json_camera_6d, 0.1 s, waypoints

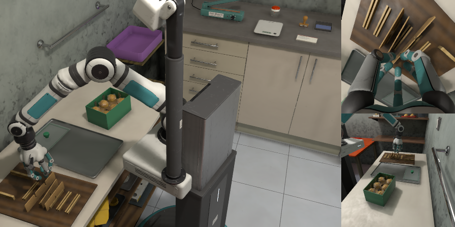R -532 247 1487, 14 81 57, -79 -26 56, 28, tips 0 -22 147, 21 -7 147, 13 18 147, -13 18 147, -20 -6 147. Base. Camera 1223, 0 -79 -62
{"arm": {"position": [-0.532, 0.247, 1.487], "rotation": [-0.600, 0.526, -0.603, -0.788, -0.261, 0.557], "gripper": 0.028, "thumb": [0.000, -0.022, 0.147], "index": [0.021, -0.007, 0.147], "middle": [0.013, 0.018, 0.147], "ring": [-0.013, 0.018, 0.147], "little": [-0.020, -0.006, 0.147]}, "base": [0.000, 0.000, 0.000]}

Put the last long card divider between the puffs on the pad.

{"arm": {"position": [-0.536, 0.260, 1.484], "rotation": [-0.528, 0.547, -0.650, -0.838, -0.209, 0.504], "gripper": 0.027, "thumb": [0.000, -0.022, 0.147], "index": [0.021, -0.007, 0.147], "middle": [0.012, 0.018, 0.147], "ring": [-0.013, 0.018, 0.147], "little": [-0.021, -0.006, 0.147]}, "base": [0.000, -0.001, 0.000]}
